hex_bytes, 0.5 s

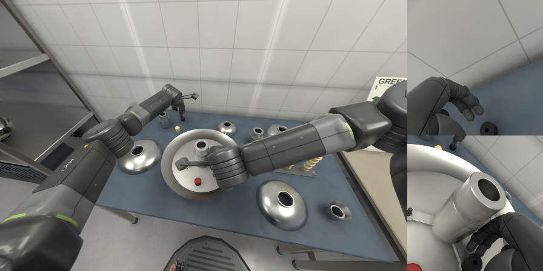R 31 443 244, -1 100 -1, 3 1 100, 31, tips 15 24 125, 24 69 125, 6 70 125, -10 40 66, -21 39 59. L -140 506 633, 0 100 0, 8 0 -100, 33, tips 15 -23 124, 24 -71 126, 6 -71 125, -10 -41 66, -21 -39 59. Base. Head 10 39. Camera 555, -2 74 67, 100 3 0

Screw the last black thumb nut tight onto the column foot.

7FF8068087FF7F57F9C757FD8548048007CC8008007B6800800800800800800800800800800800800800A8C800800800800800800800800800800800800800800800800800800800800
